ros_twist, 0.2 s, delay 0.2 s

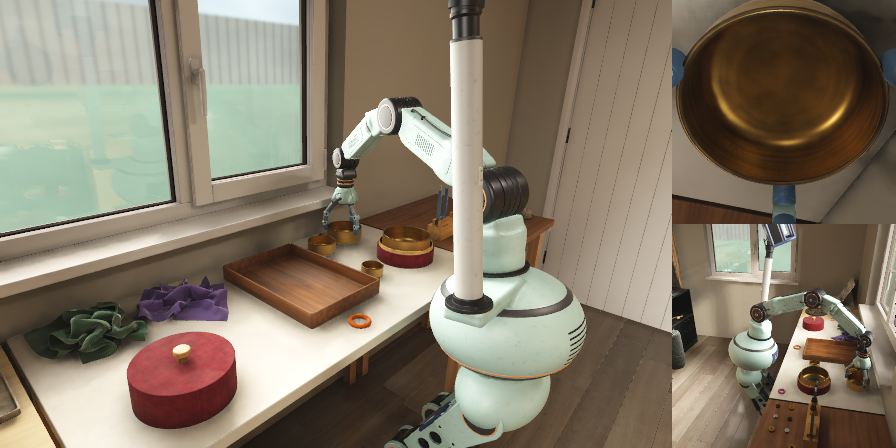R 592 -201 60, 0 0 -100, 98 -19 0, 120, tips 0 -69 147, 59 34 147, -59 34 147. Base. Camera -409 924 586, 64 -69 -33, -73 -69 2

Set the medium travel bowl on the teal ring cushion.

twist: {linear: {x: -0.001, y: 0.000, z: 0.058}, angular: {x: 0.00, y: 0.00, z: 0.02}}
gripper: {position: 0.105}
thumb: {thumb_x: 0.000, thumb_y: 0.000, thumb_z: 0.000}
index: {index_x: 0.000, index_y: 0.000, index_z: 0.000}
middle: {middle_x: 0.000, middle_y: 0.000, middle_z: 0.000}
cmd_vel: {linear: {x: 0.000, y: 0.000}, angular: {z: 0.00}}
